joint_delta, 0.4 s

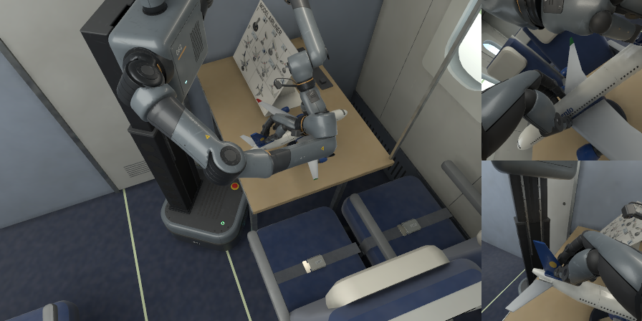R joints 59 37 -75 70 -60 101 98, 378 -70 1032, -48 -28 -83, -67 73 14, 0, tips 18 41 123, 24 57 124, 6 54 125, -14 43 57. L joints 69 62 -89 104 -120 26 -156, 513 55 995, 11 -1 -99, -66 75 -9, 34, tips 16 -23 123, 26 -73 125, 6 -73 124, -14 -43 56. Torso joints 808. Base. Camera 531 -735 1939, -20 51 -84, 96 27 -6

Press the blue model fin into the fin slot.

R500484493474495497488501t508547467i498474487m500476484r500500500 L497495490486513486483485t507453477i498529490m500526490r500500500 T498 B500500500
